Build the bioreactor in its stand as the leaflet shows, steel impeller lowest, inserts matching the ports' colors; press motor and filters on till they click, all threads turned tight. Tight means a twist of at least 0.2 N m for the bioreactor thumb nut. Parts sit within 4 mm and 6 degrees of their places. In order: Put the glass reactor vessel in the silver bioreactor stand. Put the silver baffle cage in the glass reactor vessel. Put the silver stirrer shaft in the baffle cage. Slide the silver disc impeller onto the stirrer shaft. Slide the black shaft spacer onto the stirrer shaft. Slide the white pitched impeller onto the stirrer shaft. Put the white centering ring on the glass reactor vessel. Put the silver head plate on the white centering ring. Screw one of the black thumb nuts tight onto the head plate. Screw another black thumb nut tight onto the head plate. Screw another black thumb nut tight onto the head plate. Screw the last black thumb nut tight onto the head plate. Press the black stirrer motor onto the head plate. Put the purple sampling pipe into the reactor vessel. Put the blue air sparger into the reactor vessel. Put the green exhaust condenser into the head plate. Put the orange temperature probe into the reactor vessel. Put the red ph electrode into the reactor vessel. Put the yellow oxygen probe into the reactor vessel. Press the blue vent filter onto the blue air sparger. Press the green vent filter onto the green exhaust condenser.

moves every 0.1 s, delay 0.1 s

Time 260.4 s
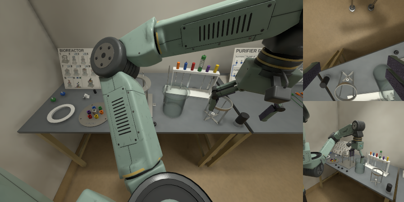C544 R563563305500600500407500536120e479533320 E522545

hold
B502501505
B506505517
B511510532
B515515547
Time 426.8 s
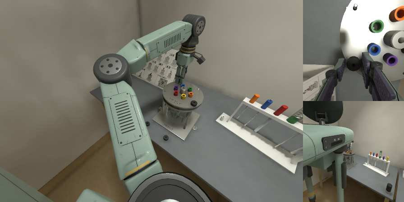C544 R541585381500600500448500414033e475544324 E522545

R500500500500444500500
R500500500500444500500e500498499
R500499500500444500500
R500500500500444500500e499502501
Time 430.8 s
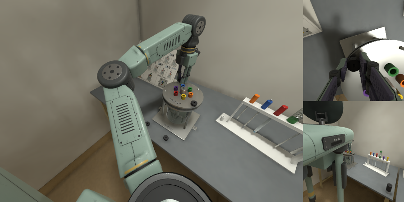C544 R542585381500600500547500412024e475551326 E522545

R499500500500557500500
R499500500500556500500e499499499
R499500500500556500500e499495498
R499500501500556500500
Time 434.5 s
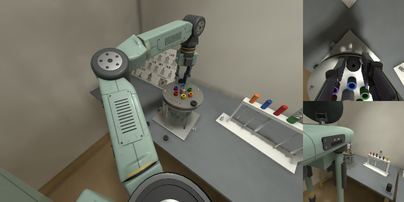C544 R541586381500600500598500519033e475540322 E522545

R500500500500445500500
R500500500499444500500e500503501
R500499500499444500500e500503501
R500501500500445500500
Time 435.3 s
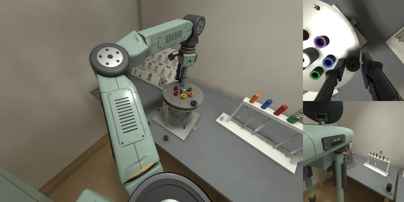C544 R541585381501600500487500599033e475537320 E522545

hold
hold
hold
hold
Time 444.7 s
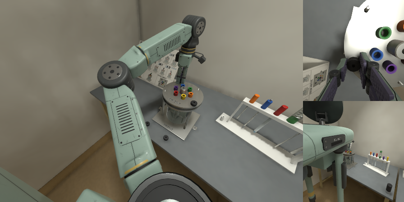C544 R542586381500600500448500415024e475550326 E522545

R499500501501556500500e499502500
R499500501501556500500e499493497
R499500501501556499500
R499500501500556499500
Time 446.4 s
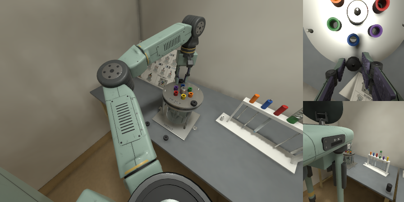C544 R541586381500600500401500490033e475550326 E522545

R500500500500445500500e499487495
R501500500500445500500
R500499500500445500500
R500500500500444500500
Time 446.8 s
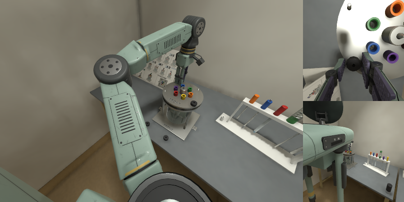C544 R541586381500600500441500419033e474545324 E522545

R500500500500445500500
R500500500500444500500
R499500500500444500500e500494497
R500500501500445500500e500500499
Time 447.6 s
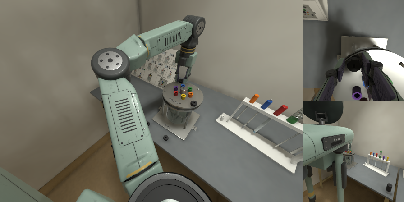C544 R541586381500600500586500449034e475540322 E522545

R500500500500444500500e500501500
R500500500500444500500e500501500
R500500500500445500500e500502501
R500500500500445500500
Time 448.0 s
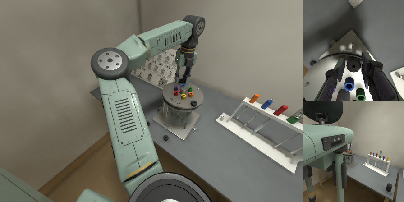C544 R541586381500600500595500530033e475540322 E522545

R500500500499444500500e500500500
R500499500499445500500e499503501
R500500500500444500500
R500501500500445500500e500501500
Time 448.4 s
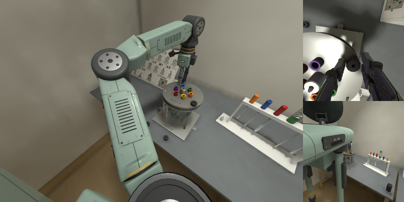C544 R541586381501600500542500591033e475541322 E522545

R500500499500447500482
R500500500500466500500e500500500
R500499500500486500500
R500500500499496500500
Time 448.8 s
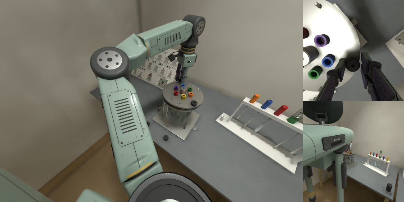C544 R541586381500600500481500598028e475539322 E522545

R500500502500499500500
hold
hold
hold
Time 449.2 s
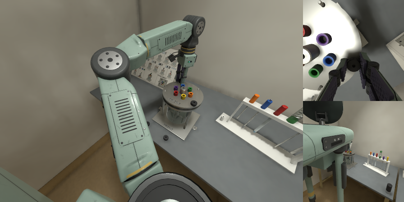C544 R541586381500600499479501598025e475540322 E522545

hold
R500500501501524500500
R500500502501547500500
R500500502500556500500
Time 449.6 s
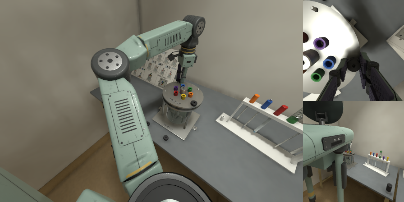C544 R541586381500600500503500600024e475540322 E522545

R500500501500556499500
R500500501501556499500
R500500501501556499500
R500500501501556500500
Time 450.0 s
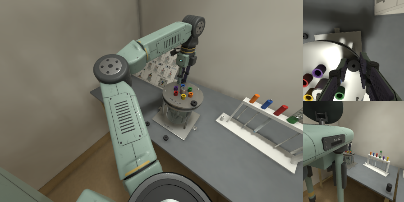C544 R541586381500600500576500565024e474545324 E522545

R500500501500556500500
R500500501500555499500
R500500500500556499500
R500500500500555499500e499500500
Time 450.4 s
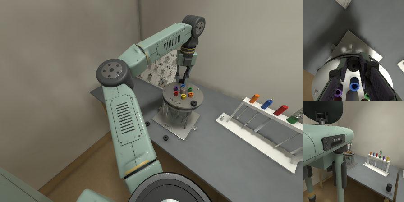C544 R541586381500600500599500487024e474549326 E522545

R500500500500555499500
R500500500500555499500
R499500500500556499500e499500499
R499500500500555499500e498495497
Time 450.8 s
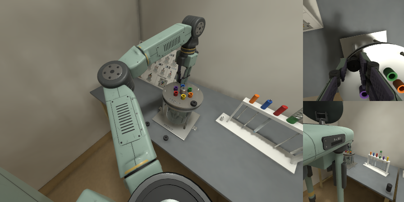C544 R542586381500600500557500418024e475551326 E522545

R499500500500556500500
R499500500500557500500
R499500500501557500500e499498499
R499500500501556500500
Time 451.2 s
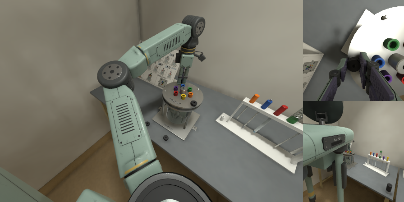C544 R542586381501600499477500403024e474551326 E522545

R499500500501553500500
R499500501500540500500
R499500501500527500500
R499500501501520500500e499499499
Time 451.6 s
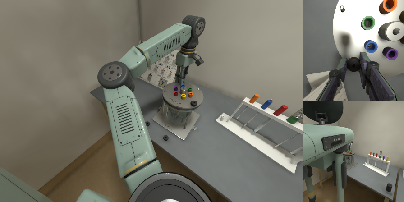C544 R542586381501600499421500438024e474552327 E522545

R500500500500500500500e500500500
hold
hold
hold
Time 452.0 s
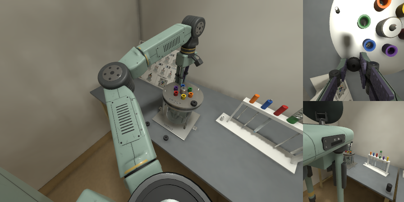C544 R542586381501600500419500442024e474552327 E522545

hold
R500500500500501500500
R500499500500513500500e500490497
R500499500500525500500
R500499500500529500500
R500499500500526500500
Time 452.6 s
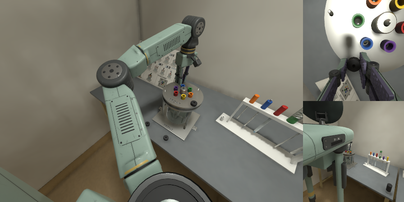C544 R542586381501600499410500457024e474550326 E522545

R500499500500517500500
hold
hold
R500499501501501500510
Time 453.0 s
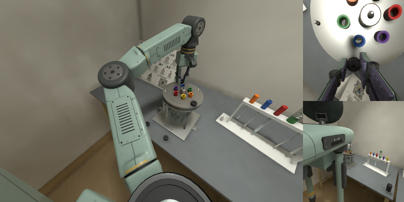C544 R542586381500600499402500480024e475551327 E522545

R500499501501501500509
hold
hold
R500500500
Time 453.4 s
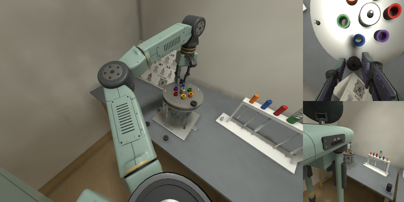C544 R542586381500600500402500481033e475551327 E522545

R500495499
R500488499
R498479500500496500500
R495473499500491499507
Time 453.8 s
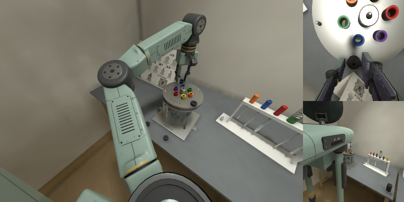C544 R542584381500600500402500481033e475550326 E522545

R485472495500481500500
R473475491500472500500
R465483488500467500500
R460492486499465500500e468488476
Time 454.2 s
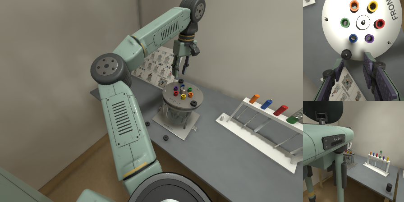C544 R535572379501600500410501456040e472543322 E522545

R460506484499465500500
R460516483500464500500
R461524482499463500500
R463527483499463500500
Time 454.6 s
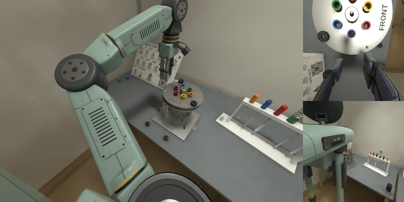C544 R518573372501600501446501416040e457541311 E522545

R467529483499464500500
R467531482499463500500
R470532482499463500500
R474534481500464500500
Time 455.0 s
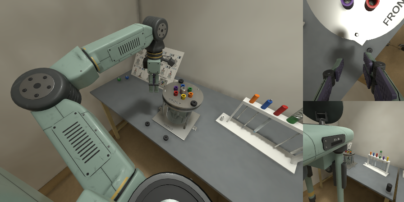C544 R503586364501600500499500400040e443543298 E522545

R482538479500463501500
R490540477499462501500e483516483
R498541477499463500500e485519488
R501542478500464500500e489513489
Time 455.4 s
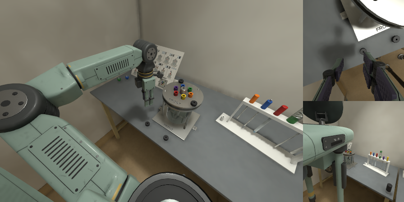C544 R495602355500600500552501415040e434547288 E522545

R503537480500467500500e493505490
R503531484500472499500
R501523490500481500500
R500515495499490500500
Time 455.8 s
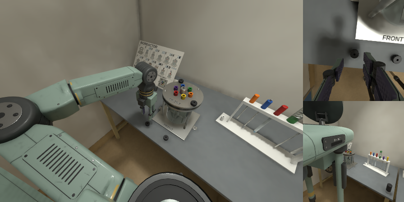C544 R496619346500600500586500449040e431550284 E522545

R500507499500496500500
hold
hold
hold
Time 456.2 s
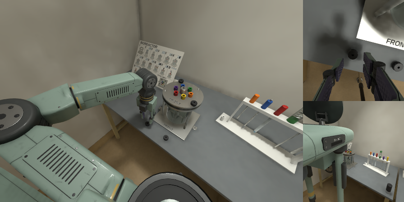C544 R496623345500600500591500458040e430551284 E522545

R500504500
R500509501
R500516501
R499521501499501499500
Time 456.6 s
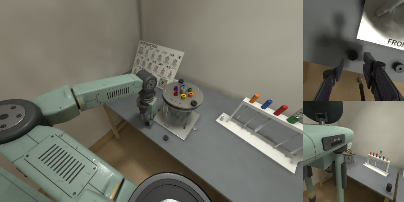C544 R496625346500600500591500458040e430552284 E522545

R499522500
R499520501
R500515500
R500510500
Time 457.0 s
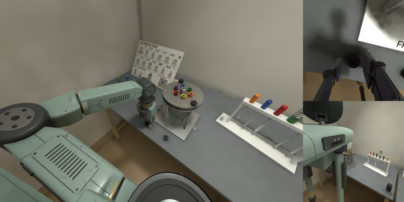C544 R495635346501600499590499457040e430557286 E522545

hold
hold
hold
R500500500500500500475
hold
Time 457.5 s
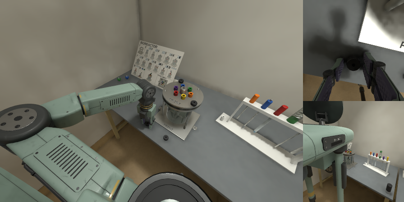C544 R495636346501600499590499457040e429558286 E522545

hold
hold
hold
hold
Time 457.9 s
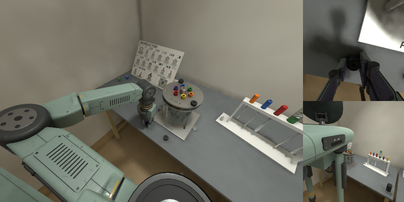C544 R495636346501600499590499457025e430558286 E522545

hold
hold
hold
hold
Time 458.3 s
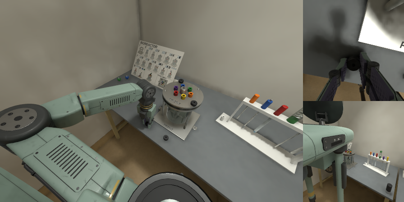C544 R495636346501600499590499457025e430558286 E522545

R500495500
R500489500500499500500
R500479500500492500500
R500470500500484500500
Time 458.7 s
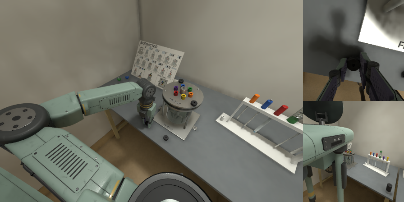C544 R495634346501600500590499457025e430557286 E522545

R500460500500476500500
R500453500500469500500e503482493
R501449501500467500500e502490496
R502449502499466500500e502495501
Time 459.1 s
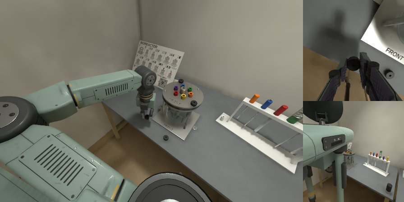C544 R495620346501600500599499484025e431548282 E522545

R504451503499467500500e506489504
R507451505499466500500e509488508
R511454508499467501500e513485512
R514457511500468501500e516487518
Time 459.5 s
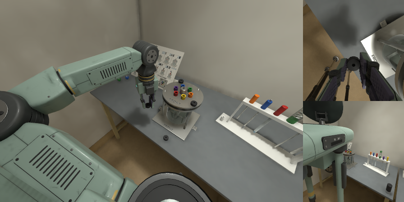C544 R497595347501600500592499540025e433544283 E522545

R520463515500469500500e518493525
R526470518500470500500e522493529
R530480522500471500500e527489529
R532489524500473500500e527495531
